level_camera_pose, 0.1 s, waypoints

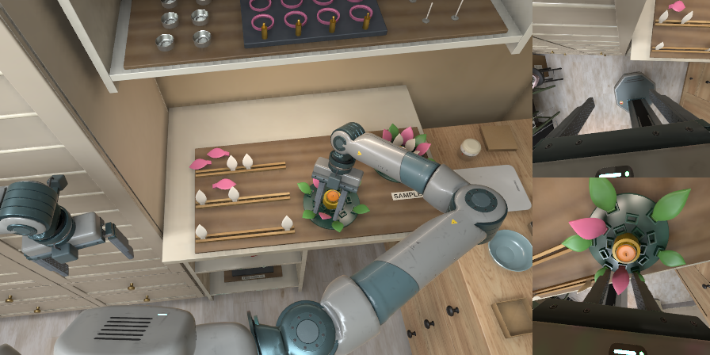R 135 1055 493, -16 92 -36, 91 0 -41, 49. L -396 798 267, 0 100 0, 97 0 26, 128. Base. Camera 1120, -4 86 50, 100 4 0
R534764373484592464591500459049 L401699317500600500597500526128 B500500500

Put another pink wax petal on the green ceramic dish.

R534762374484592464591500459049 B499500500
